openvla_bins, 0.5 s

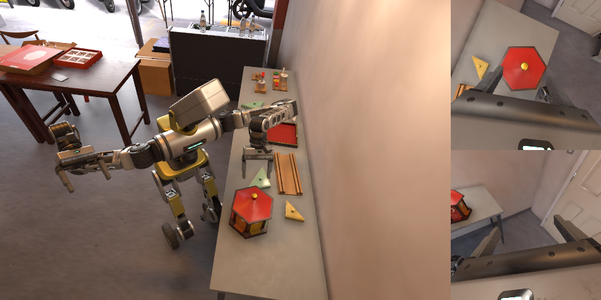R -445 105 796, 56 81 -15, -57 24 -79, 110. L 125 103 979, -2 96 27, -100 0 -6, 90. Base. Camera 1071, 4 -69 -72

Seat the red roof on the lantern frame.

128 128 128 128 128 128 255 127 126 128 128 128 128 208 128 128 128
